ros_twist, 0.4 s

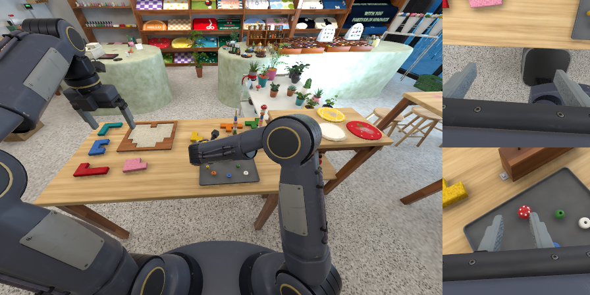R 535 9 121, 64 -30 -71, -42 -91 0, 36. L 433 342 377, 0 0 -100, 0 -100 0, 110. Camera 53 1 669, 69 -1 -73, -1 -100 0

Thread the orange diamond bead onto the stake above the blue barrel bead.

right_twist: {linear: {x: -0.103, y: 0.059, z: -0.140}, angular: {x: 0.00, y: 0.00, z: 0.00}}
right_gripper: {position: 0.036}
left_twist: {linear: {x: 0.000, y: 0.001, z: 0.000}, angular: {x: 0.00, y: 0.00, z: 0.00}}
left_gripper: {position: 0.110}
